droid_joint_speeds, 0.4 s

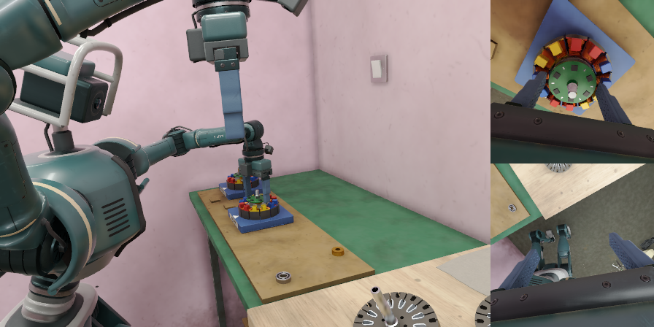R joints -15 144 42 77 -40 111 -155, 385 -298 410, 0 0 -100, 0 -100 0, 110. L joints 95 70 -87 105 -86 97 72, 428 360 91, 0 0 -100, 60 -80 0, 78. Torso joints 326. Base. Camera 389 -768 465, 1 97 -23, 99 -3 -10

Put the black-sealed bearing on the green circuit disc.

[0.00, 0.00, 0.00, 0.00, 0.00, 0.00, 0.00, 0.00, 0.14, -0.20, 0.12, 0.02, 0.12, 0.21, 0.22, 0.29, 0.000, 0.000, 0.000, 0.000]
